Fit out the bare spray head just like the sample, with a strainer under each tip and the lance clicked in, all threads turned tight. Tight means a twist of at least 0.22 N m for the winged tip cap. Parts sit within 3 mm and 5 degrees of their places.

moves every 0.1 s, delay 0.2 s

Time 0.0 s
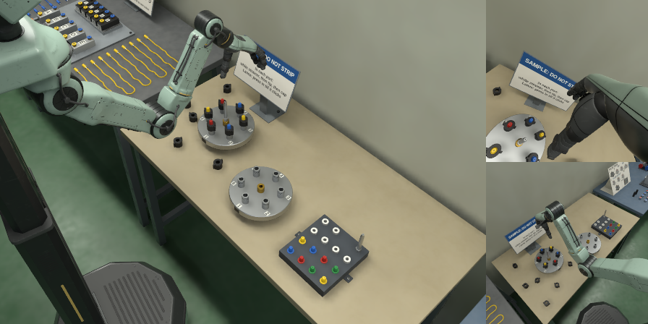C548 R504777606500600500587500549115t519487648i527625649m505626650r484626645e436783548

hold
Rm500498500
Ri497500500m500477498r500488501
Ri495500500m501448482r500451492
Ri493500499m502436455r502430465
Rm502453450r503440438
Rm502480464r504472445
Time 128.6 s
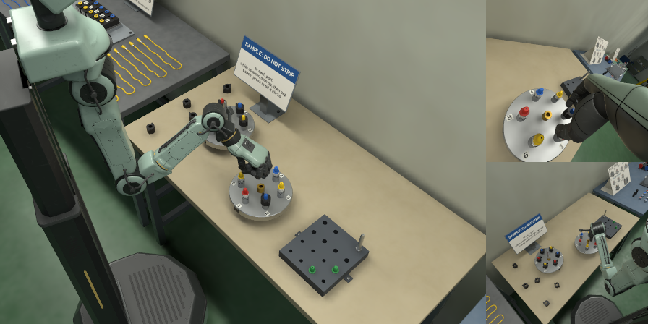C548 R512819523501600500594499467028t519523649i519589649m508553589r487548579e413810511

R481502525501481501500
R482502525501481501500
R482503524501480501500
R482503523501480500500
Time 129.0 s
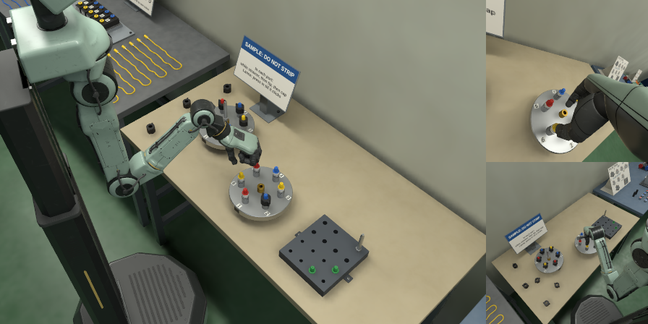C548 R504819535501600500600499495028t519523649i519589649m508553589r487548579e406810510

R482504522501481500500
R482504522500481501500
R482504521500481501500
R482505521501481501500
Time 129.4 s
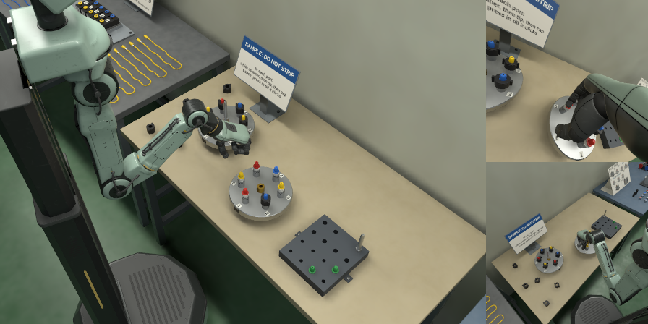C548 R497820546501600500597499525028t519523649i519589649m508553589r487548579e401810508

R482505521501482501500
R482505520501482500500
R482505519501481500500
R481506519501481501500
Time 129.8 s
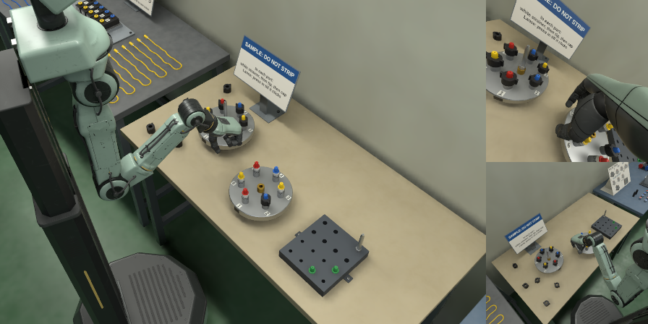C548 R489822555500600499586500552028t519523649i519589649m508553589r487548579e399810506

R481506519500481501500
R481507519500481501500
R480507519501481501500
R480507519501482501500
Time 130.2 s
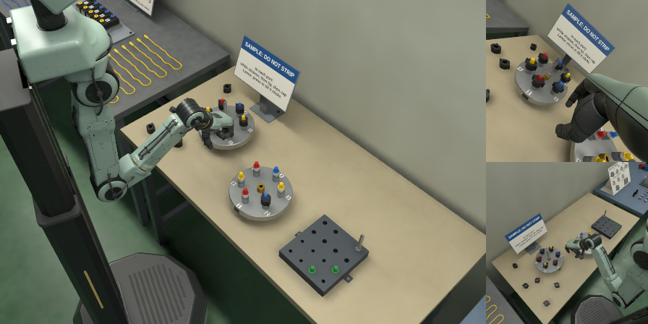C548 R481824564500600499567500574028t519523649i519589649m508553589r487548579e398810505

R480507518501482501500
R479508518500481500500
R478509518500481500500
R478509519501482501500
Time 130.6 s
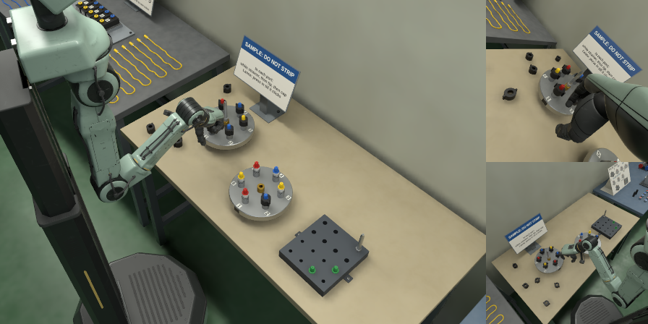C548 R472827573500600500543500590028t519523649i519589649m508553589r487548579e398810505

R477510519501481501500
R476511518500481501500
R476512519500482501500
R475513520501482501500
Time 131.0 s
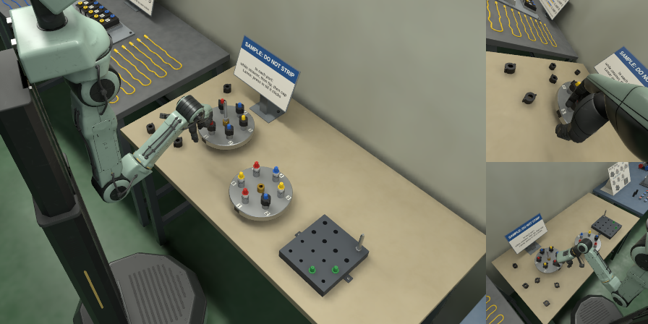C548 R462831581500600499515500599028t519523649i519589649m508553589r487548579e400810505

R474516520501481501500
R473519520500481500500
R474522518500483500500
R480524514501486501500
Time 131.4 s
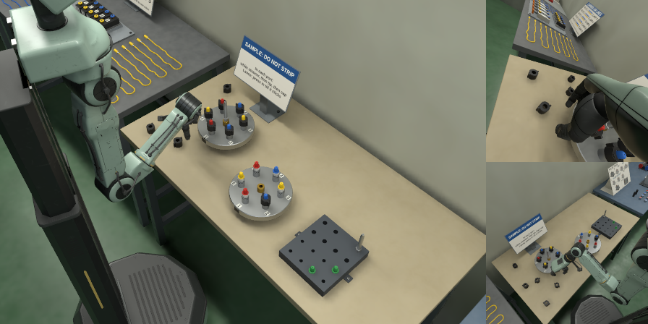C548 R451837590500600499486501599028t519523649i519589649m508553589r487548579e402810506

R488523509501490501500
R495518504501495501500
R499511500
R500504499500500500500
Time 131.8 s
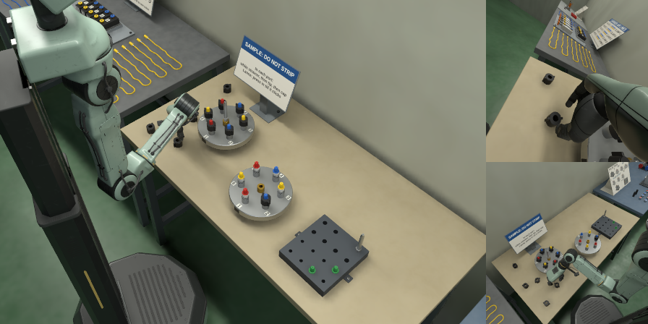C548 R442847597500600499465501594028t519523649i519589649m508553589r487548579e404810507

hold
hold
hold
hold
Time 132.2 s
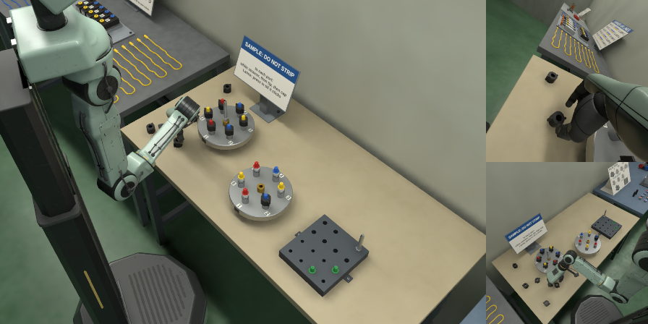C548 R442850597500600499463501593028t519523649i519589649m508553589r487548579e404810506

R501500499
hold
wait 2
R499506497
R499513494t500501500
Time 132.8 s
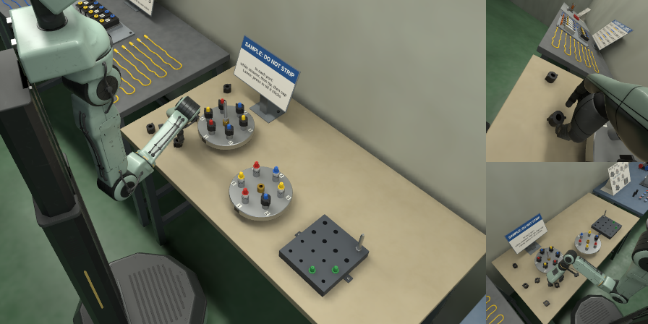C548 R442850597500600499464501593028t519523649i519589649m508553589r487548579e404810506

R499516495501500500500
R500516498t501505500i501496500m500500499r500500499
R500512500t500501500i500500501m500500501r500500501
R500506500t500503500i500497500
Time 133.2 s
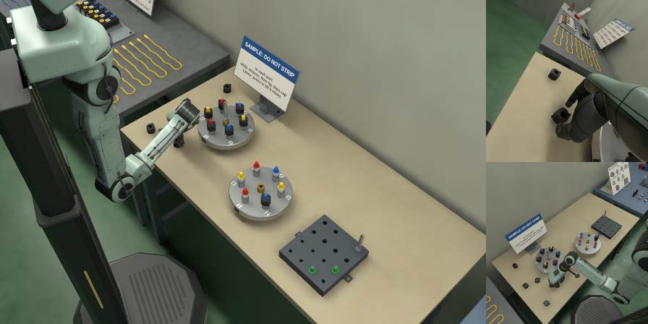C548 R442854595500600500464500593028t519524649i519589649m508553589r487548579e402810505

Rt500504500i500495500r500500501
R500501500t500504500
Rt500504500
Rt500504500i500496500
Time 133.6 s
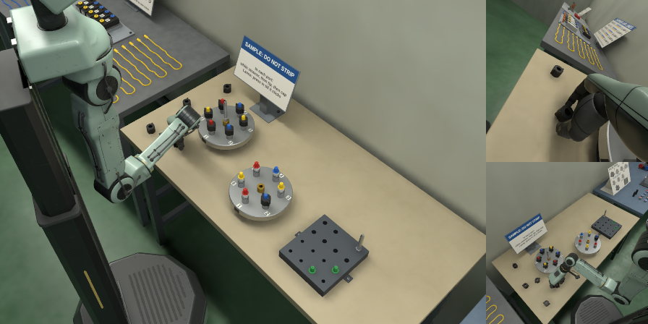C548 R442858595500600500464500593023t519527649i520586650m508552590r487548580e402810504

Rt500504500i501496500
R500499500t500499500i500499500
R500494500t500503499i500497499m500500499r500500499
R501488499500501500500t501508498i501493498m500500496r500500497
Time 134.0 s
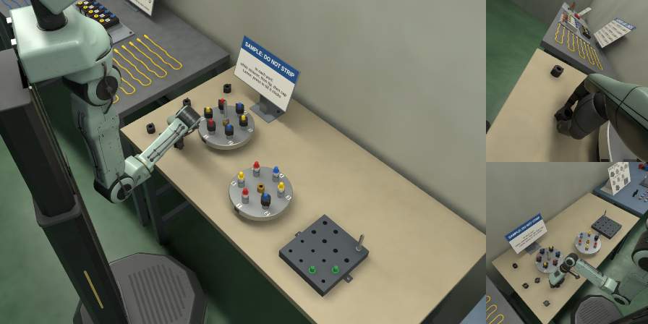C548 R442858595500600500464500593017t520531649i520582650m508552590r487548580e402810504

R506479498500503500500t501512497i501490497r500500496
R512471495500505500500m500500496
R523467490500507500500i501491498m500500496r500500496
R532467485499508500500m500500496
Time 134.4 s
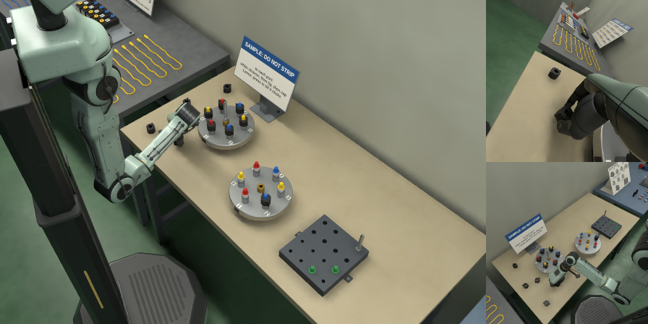C548 R443853594500600500465500594015t520532648i520580649m508553587r487548577e402810504

R538470482499509500500i501490498m500500496r500500497
R541474481499510500500m500500496r500501497
R541477478499511500500
R541480475499512500500m500500497r500501497
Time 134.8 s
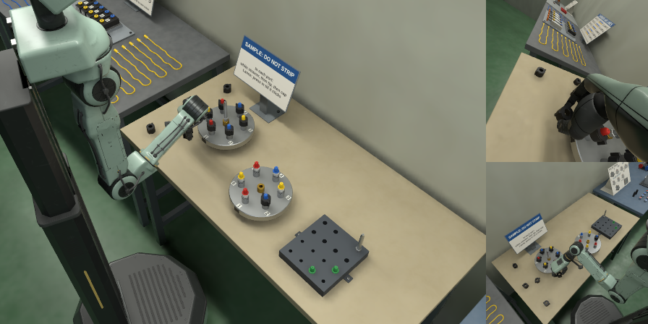C548 R456838588500600501477499597015t520533648i520581649m508553582r487548573e405810508

R541482471499512500500m500501497r500501497
R539484469499512500500
R538485467499513499500
R536487464499513499500m500501499r500502499
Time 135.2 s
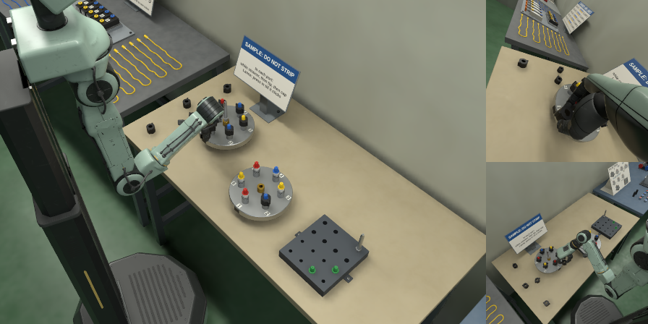C548 R473829577499600501495499600015t520533648i520581649m508553578r487550570e411810512

R533488461499512500500
R530489458498512500500
R527491455498513500500
R525493454499512500500
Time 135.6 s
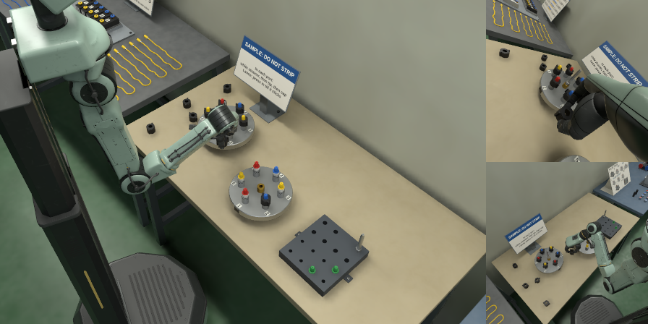C548 R488823560500600501514499599016t520533648i520581649m508554576r487552568e417810512

R522494453499511499500
R519496451499511499500
R516498450498510500500
R514500451498509500500
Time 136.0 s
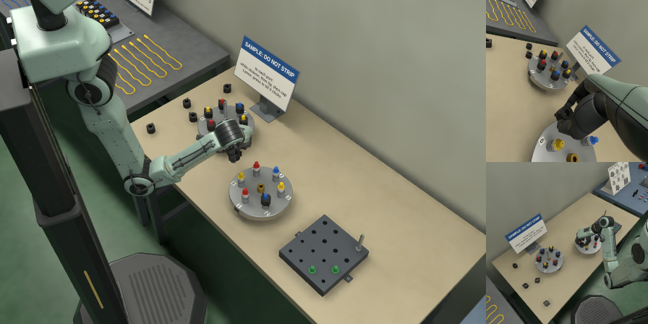C548 R499819540500600501531499595016t520533648i520581649m508554576r487552568e422809509

R511504455499508500500
R508509462499506500500
R505515476499504500500
R502519490
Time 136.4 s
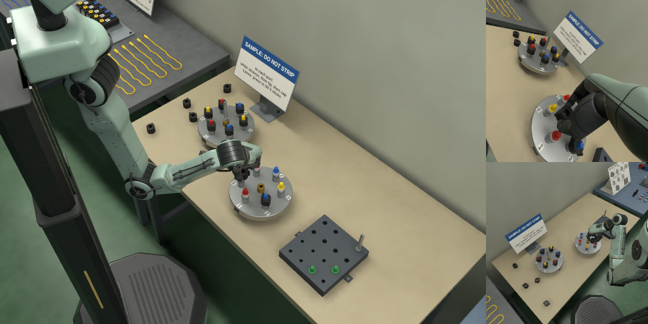C548 R504819519500600501545499590016t520533648i520581649m508554576r487552568e425808505

R500518497
R500513499
R500507500499501500500
hold
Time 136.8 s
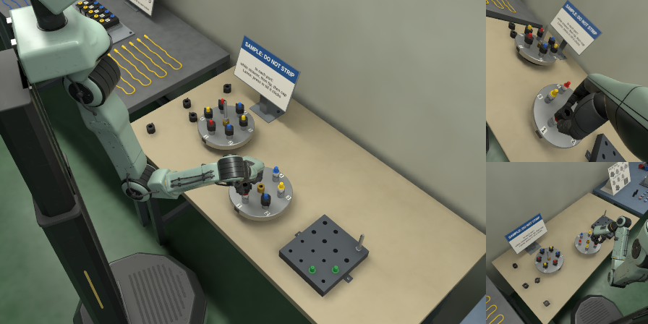C548 R505826512500600501548499588016t520533648i520581649m508554576r487552568e423809505

hold
hold
R500502500
R500503500
R500504500
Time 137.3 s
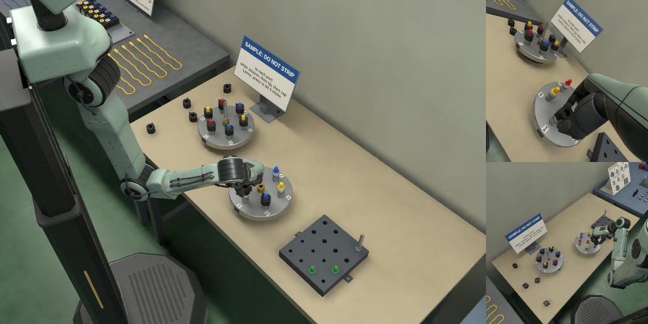C548 R505828512500600500548500588016t520533648i520581649m508554576r487552568e422809505

R500505500
R500505500
R500505500
R500505500
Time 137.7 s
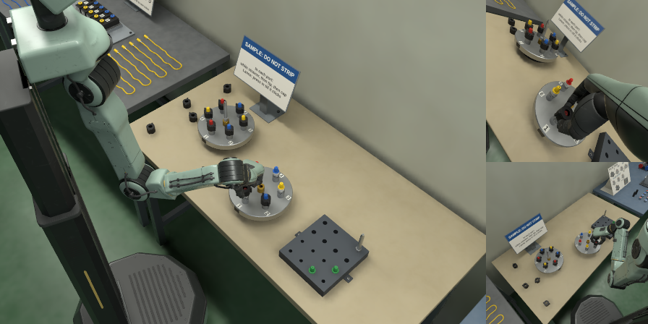C548 R505830512500600500548500588016t520533648i520581649m508554576r487552568e421809505

R500505500
R500505500
R500505500
R500505500
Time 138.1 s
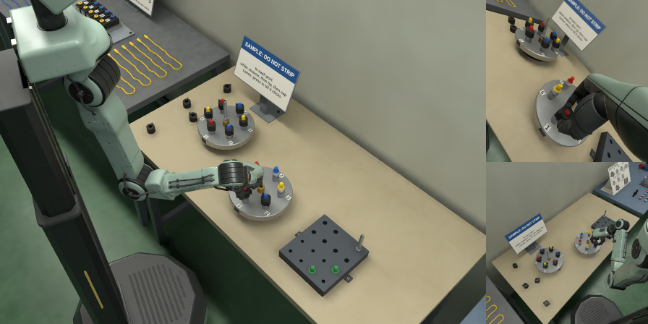C548 R505832512500600500548500588016t520533648i520581649m508554576r487552568e420809506

R499505500
hold
hold
R499501499500519500500
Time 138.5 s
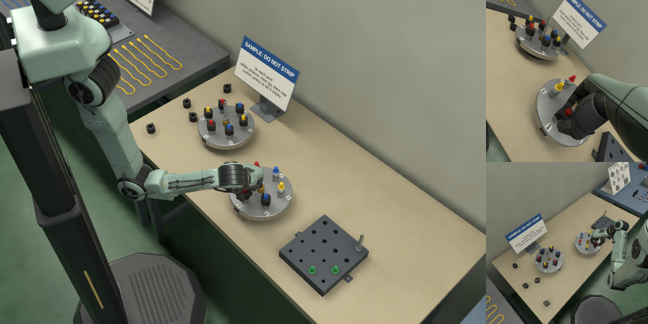C548 R506835512500600500548500588016t520533648i520581650m508554576r487552568e419809506

R499501499500537500500t500508499
R499501500500532500500t500504499i500495499
R499501500500515499500t501500500i500501500
Rt501499500
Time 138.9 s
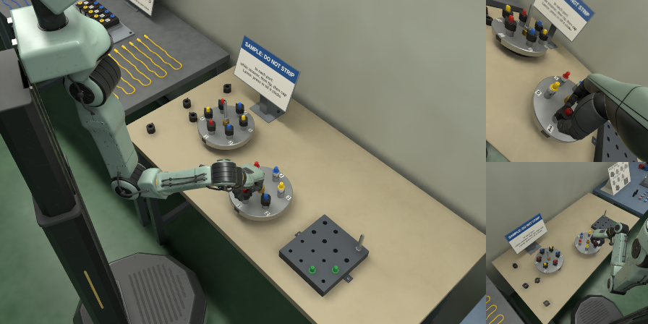C548 R506835512500600500570500571016t519533648i520581650m508554576r487552568e412810508

hold
Rt501499500i500501500
Rt501498500
Rt500493500i499505500m500500501r500499501
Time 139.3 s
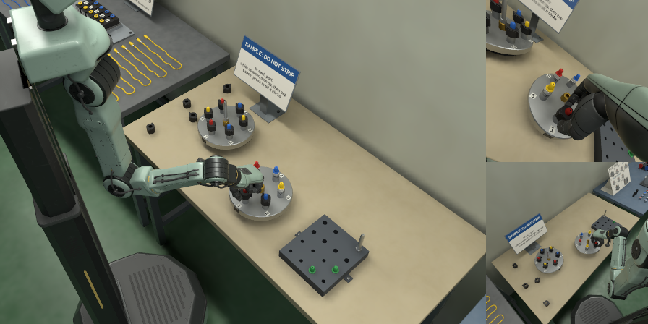C548 R505835512500600500579499561018t519532648i520583650m508554576r487552568e407810509

Ri500505500m500499506r500498505
Ri500504500m500498509r500499506
Rt500498500m500498509r500499506
R499499494500505501500t500498500m499500507r500499506
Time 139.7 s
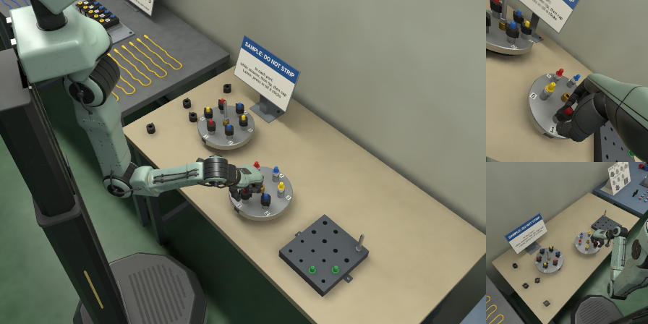C548 R505835512501600500579499561025t519526648i519587650m508554578r487551569e407810509

R497498484500513501500m499500505r500498505
R494498479500513500500r500499504
R490499479
R486499483
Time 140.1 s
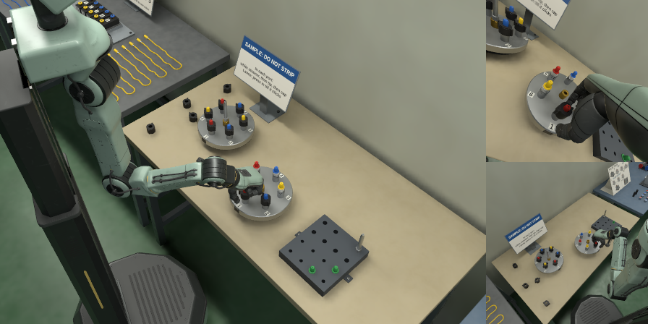C548 R505834508500600500584500554028t519524648i520590650m508553588r487549578e406810510

R481500489i499496500
R479500497i499495500
R479500506i500494500
R482501515
